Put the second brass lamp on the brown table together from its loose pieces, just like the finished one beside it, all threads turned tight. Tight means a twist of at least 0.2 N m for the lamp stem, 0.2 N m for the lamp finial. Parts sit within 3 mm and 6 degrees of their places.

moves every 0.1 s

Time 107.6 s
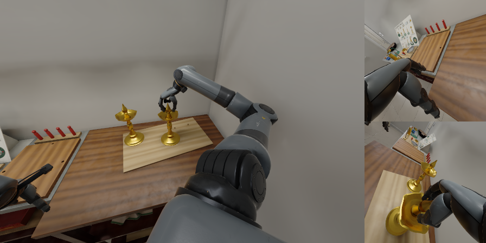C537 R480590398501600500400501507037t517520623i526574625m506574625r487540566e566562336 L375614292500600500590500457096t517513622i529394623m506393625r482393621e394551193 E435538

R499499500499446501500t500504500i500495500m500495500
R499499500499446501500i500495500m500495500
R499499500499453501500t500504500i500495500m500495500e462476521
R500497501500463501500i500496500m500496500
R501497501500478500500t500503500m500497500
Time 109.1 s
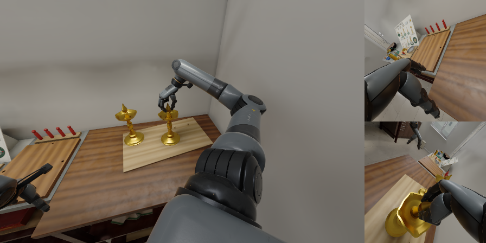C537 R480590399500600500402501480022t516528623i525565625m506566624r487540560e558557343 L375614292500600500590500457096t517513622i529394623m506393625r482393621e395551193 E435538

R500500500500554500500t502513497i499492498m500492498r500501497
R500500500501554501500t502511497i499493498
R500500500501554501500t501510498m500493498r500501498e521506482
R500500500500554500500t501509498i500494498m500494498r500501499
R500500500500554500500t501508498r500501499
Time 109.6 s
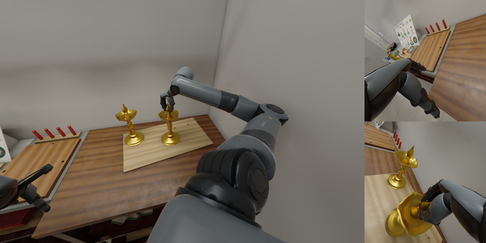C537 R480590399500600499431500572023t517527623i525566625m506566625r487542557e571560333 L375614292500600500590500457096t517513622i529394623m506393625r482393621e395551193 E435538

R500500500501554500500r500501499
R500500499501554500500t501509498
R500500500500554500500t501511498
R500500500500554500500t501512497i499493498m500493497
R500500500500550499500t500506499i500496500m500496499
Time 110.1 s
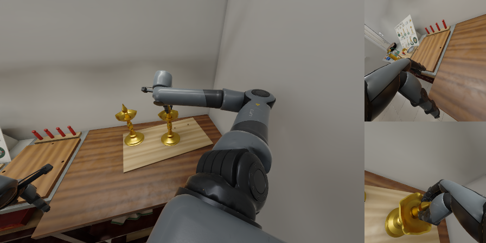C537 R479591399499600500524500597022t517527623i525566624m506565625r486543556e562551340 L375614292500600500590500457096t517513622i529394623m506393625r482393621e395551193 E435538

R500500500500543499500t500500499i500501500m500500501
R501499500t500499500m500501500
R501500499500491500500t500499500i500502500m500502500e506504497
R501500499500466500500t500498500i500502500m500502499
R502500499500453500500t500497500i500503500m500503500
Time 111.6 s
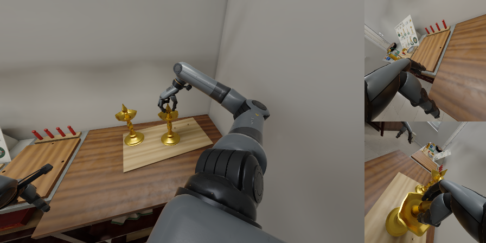C537 R480591399500600500403500476032t517522624i526570625m506571625r487541566e561561340 L375614292500600500590500457096t517513622i529394623m506393625r482393621e394551193 E435538

R499498500499450501500t500505500i499494500m500494500
R500498500500457500500t500502499i500498499m500498499e464477519
R501498501500470500500t501509498i500495499m500495499r500500499
R502498501500486500500t501518495i499491498m500492497r500500497
Rt502526492i499486496m500488495
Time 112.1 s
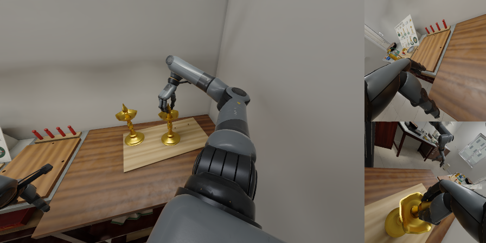C537 R481591399500600500431500428022t517528623i525567625m506566625r487541565e546553349 L375614292500600500590500457096t517513622i529394623m506393625r482393621e395551193 E435538

R501499499t502526491i499485495m500487495r500500497
Rt502522493i499486496m500489496r500500497
Rt502519494i499488497m500490496r500500497
R500499499500508500500t502516496i499491498m500492497r500500497
R500499499500523500500t502513496i499492497m500493497r500500497
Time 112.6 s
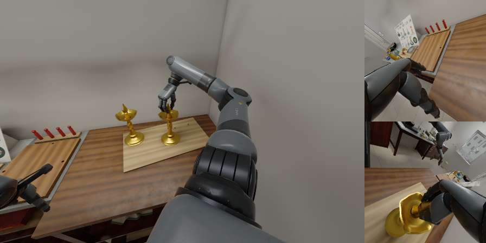C537 R480591399500600500424500435022t516528623i525566625m506566624r487541560e547553348 L375614292500600500590500457096t517513622i529394623m506393625r482393621e395551193 E435538

R500499499500537500500t502511497i499493498m500494498
R500499499500547500500t502510497i500494498m500495498r500501497e538516479
R500499499500553500500t502511497
R500499500501555500500t502513497i499492498m500494498
R500499500501554500500t502515496i499491498m500492497r500501499
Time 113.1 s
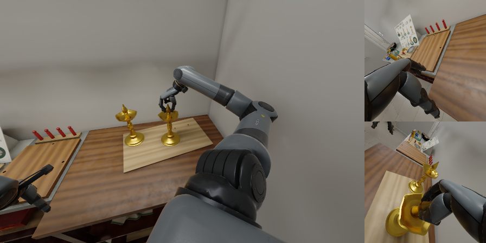C537 R480591399501600500402501521022t517528623i525567625m506567624r487542557e566560337 L375615292500600500590500457096t517513622i529394623m506393625r482393621e395551193 E435538

R500499499501553500500t502517495i499490497e521505482
R499499500501553501500t502516495
R499499500501554501500t502515496
R500499500501554500500
R499499500500554500500
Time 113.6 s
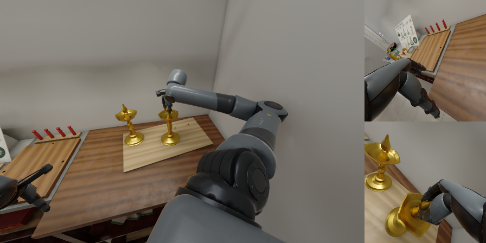C537 R480591398500600500465500594022t517528623i525566624m506566624r486543556e570558333 L375614292500600500590500457096t517513622i529394623m506393625r482393621e395551193 E435538

R499499501500554500500
R500499501501554500500
R500499501501550500500t501508498i500495499m500496499
R501499501500544499500t500501500i500501500m500501500e465466516
R501498500500522499500t500499500
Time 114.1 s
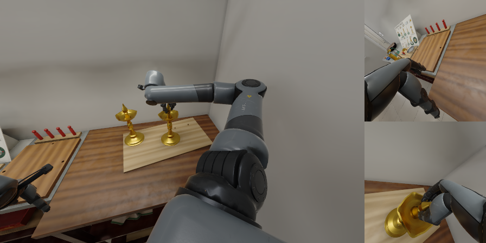C537 R480591399500600500550500587024t516526624i525567624m506567624r486543556e555544344 L375615292500600500590500457096t517513622i529394623m506393625r482393621e395551193 E435538

R501499499500491500500t500499500i500502500m500502500
R501500499500466501500t501499500i500502500m500502500e527525488
R502500499500453501500t500498500i500503500m500503500
R501500499500448500500t500495500i500505500m500505500r500499504
R500500499500446500500r500498506e527526479
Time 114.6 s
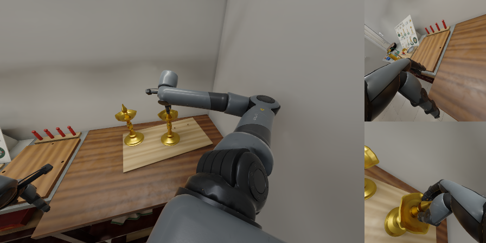C537 R479591398500600500480500598033t517522624i526572624m506572625r487542559e565555338 L375614292500600500590500457096t517513622i529394623m506393625r482393621e394551193 E435538

R500500500500445500500r500498507
R501500500500446501500r500499505
R501499500499446501500r500500504
R501499500499446501500
R500499500499446502500r500500502
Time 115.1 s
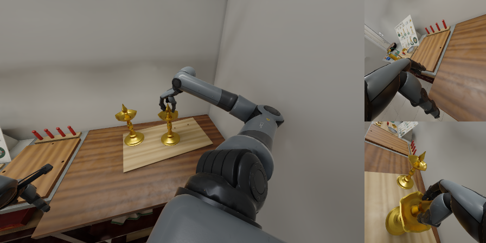C537 R480591399501600500407501536036t517520624i526573624m506573625r487540566e569562334 L375614292500600500590500457096t517513622i529394623m506393625r482393621e394551193 E435538

R499500500499446501500
R499499500500446501500t500505500i500496500m500495500e471487523
R499499500499445501500
R499499500499450501500t500505500i500496500m500495500
R500497501500457501500t500504500i500496500m500495500
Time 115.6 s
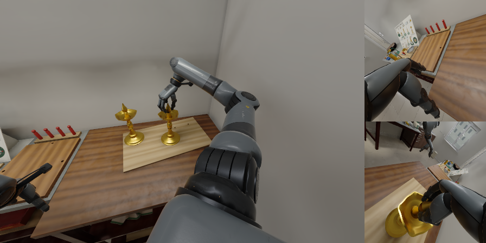C537 R480590399500600500418500443027t517525624i526569624m506568625r487540567e553555345 L375614292500600500590500457096t517513622i529394623m506393625r482393621e395551193 E435538

R501498501500470500500t500504500i500496500
R501498500500486500500t501511497i500495499m500495498r500500499
Rt502524492i499489497m500489495r500500497
Rt502523492
Rt502519494r500500497
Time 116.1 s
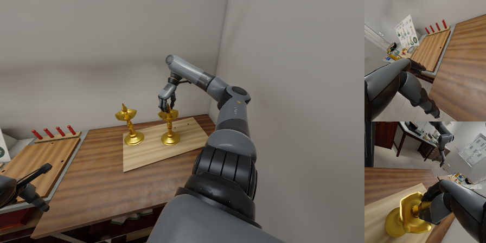C537 R480590399500600500431500428021t517529623i525567624m506567624r487540564e546552348 L375614292500600500590500457096t517513622i529394623m506393625r482393621e395551193 E435538

R500498499500509499500t502520494i499489497m500488496r500500497
R500498499500523499500t502521493i499488496r500500497
R500499498500537500500t502515496i499492498m500491497r500500497
R500499499500547500500t501513497i499493499m500493498r500500497e540516478
R500499499501552500500t502514496m500493497
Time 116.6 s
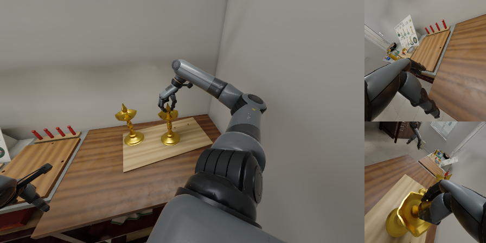C537 R480591399501600500402501480022t516528623i525567625m506567625r487540559e558556343 L375614292500600500590500457096t517513622i529394623m506393625r482393621e394551193 E435538

R500499499501554500500i499492498m500492497r500501498
R500499500501554501500
R500499500500554500500t502511497i500494498m500493498r500501498e519505483
R500499500500554500500m500494498r500501499
R499499500501554500500t501510498r500501499
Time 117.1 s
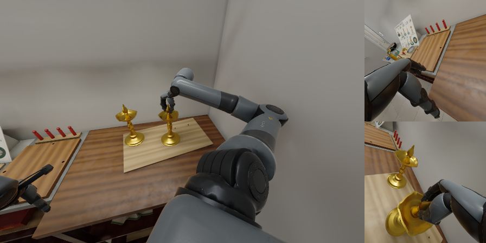C537 R480591398500600499431501573022t517528623i525567624m506566625r487542557e571561332 L375615292500600500590500457096t517513622i529394623m506393625r482393621e395551193 E435538

R499499500501554500500t500511497r500501499
R499499500501553500500t500512497m500493498
R500499500501554500500
R500499501501554500500
R500499501500550500500t501506499i500497500m500497499
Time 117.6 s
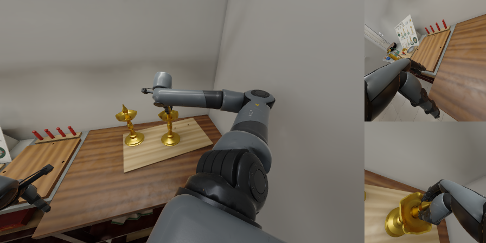C537 R479592399499600500524500597022t516527623i525567624m506566625r486543556e562551340 L375615292500600500590500457096t517513622i529394623m506393625r482393621e395551193 E435538

R501498501500544500500t501500500i500501500m500501500e465463515
R501498500500522499500t500499500
R500499499500491499500t500500499i500502500m500502500
R501500500500466501500t500499500i500503500m500502500
R502501499499453501500t500498500i500503500m500503500
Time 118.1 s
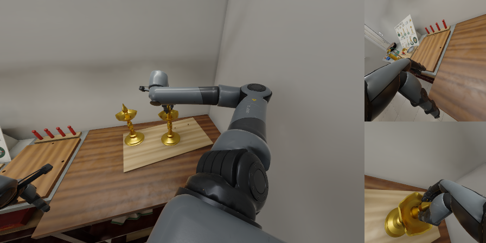C537 R479591399500600500520501598028t516525624i526570625m506569625r486543556e559547342 L375614292500600500590500457096t517513622i529394623m506393625r482393621e395551193 E435538

R502500499500447500500t500494500i500505500m500506500r500499504e534533479
R500500499500446501500i500503500r500499505
R500500499500446501500m500503499r500499505
R500500500500445501500t500499500r500499506e512516488
R501500501500446501500r500499505
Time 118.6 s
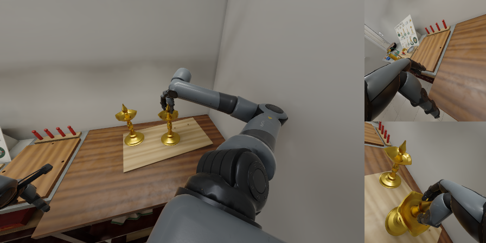C537 R480591398501600500428501570037t516520623i526573625m506574624r487541564e571560333 L375614292500600500590500457096t517513622i529394623m506393625r482393621e395551193 E435538

R501499501500446501500r500499504
R501499500499446501500
R500499500499446501500
R499499500499445501500t501505500i500495500m500496500
R499499500499445501500
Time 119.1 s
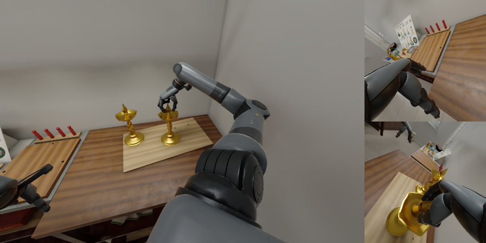C537 R480591399501600500403501476033t517522623i526571625m506572624r487540566e561561340 L375614292500600500590500457096t517513622i529394623m506393625r482393621e394551193 E435538

R499499500499449501500t500505500i500495500m500496500
R500499501499457501500t500504500i500496500m500496500e464475518
R501498501500470501500t500504500m500496500
R501497500500486500500i500499500m500496500
Rt501511497i499493498m500496498r500500499
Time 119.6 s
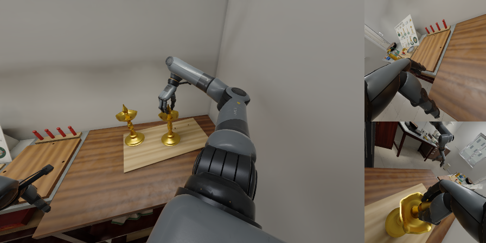C537 R481591399500600500431500428025t517526624i525568625m506567625r487540566e546553349 L375615292500600500590500457096t517513622i529394623m506393625r482393621e395551193 E435538

Rt502523492i499487496m500491496r500500497
Rt502521493i499488496
R500500499500509500500t503527489i499484495m500487495r500500497
R499500499500523500500t504531487i499482494m500485494r500500497
R499501499501538500500
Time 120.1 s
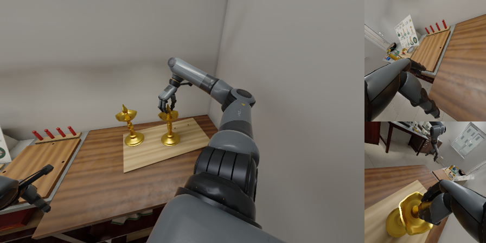C537 R480592399501600500416500446021t517529623i525566624m506567624r487540562e550553347 L375615292500600500590500457096t517513622i529394623m506393625r482393621e395551193 E435538

R500501499501550500500t504533486i498481494m500484494r500500497
R500500500500556500500
R500500500500557500500t505533486m500483493r500501497
R500501500501555500500
R500501501501553500500e517512484
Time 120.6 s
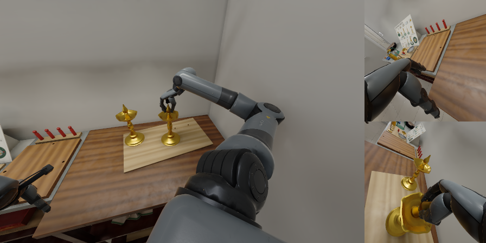C537 R480592399500600500410500543020t516529623i525566625m506567624r487541558e569560335 L375615292500600500590500457096t517513622i529394623m506393625r482393621e395551194 E435538

R500501501500553500500r500501499
R500501501500554500500
R500500501501554500500
R500500501501550500500
R500500501500544500500
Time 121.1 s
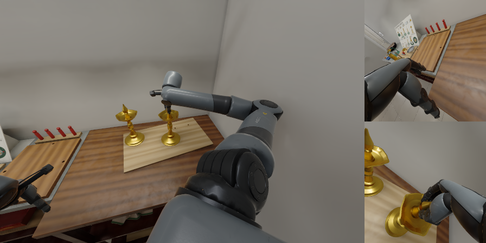C537 R480591398500600500484500599020t516529623i525566625m506566624r487542557e568558336 L375615292500600500590500457096t517513622i529394623m506393625r482393621e395551193 E435538

R501500501500536500500
R501500501500531500500
R501500501500528500500
R502500501500526499500
R502500501500526499500
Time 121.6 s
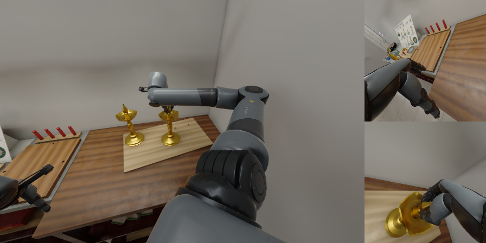C537 R479592399500600500539500592020t516529623i525565625m506566624r487542557e558549343 L375615292500600500590500457096t517513622i529394623m506393625r482393621e395551193 E435538

R502500501500524500500e481478507
R502500500499516500500
R502500500499508500500
hold
R503500500500501500500t507534486r500501499
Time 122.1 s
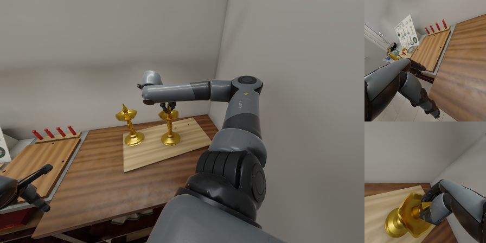C537 R479591399499600500557500582020t515529623i525565624m506566624r487542557e552541345 L375615292500600500590500457096t517513622i529394623m506393625r482393621e395551193 E435538

hold
hold
R501500500500500500500
hold
hold
Rt508533486i499483494m500484493
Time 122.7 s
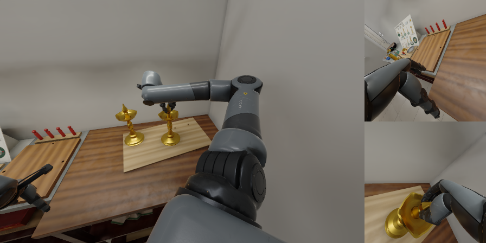C537 R479591399500600501557499582020t515529623i525565624m506566624r486543556e551541345 L375615292500600500590500457096t517513622i529394623m506393625r482393621e395551193 E435538

Rt506527490i499486496m500487495
R502500500499499500500t502511497i500495498m500495498
R503500500499498500500t499500500i500501500m500501500
R503500500499497500500t500499500i500501500m500501500
R502500500499496500500t500499500i500502500m500502500
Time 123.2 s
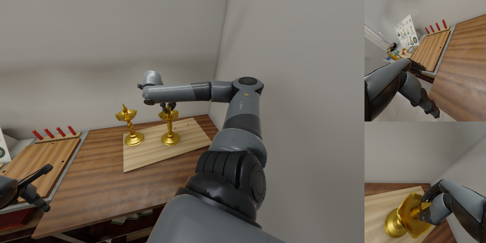C537 R480591399500600500555500584025t516525624i525567625m506567624r486543556e552542345 L375615292500600500590500457096t517513622i529394623m506393625r482393621e395551193 E435538

R501500499499491500500t500499500i500502500m500503500
R501500499500485500500t499496499i500505500m500505500r500500501
R501501499500476501500t500494499i501506500m500506500r500499505
R500500500499467501500t501495500m500503500r500497506
R500500499499458500500t501498500r500498507e528527483
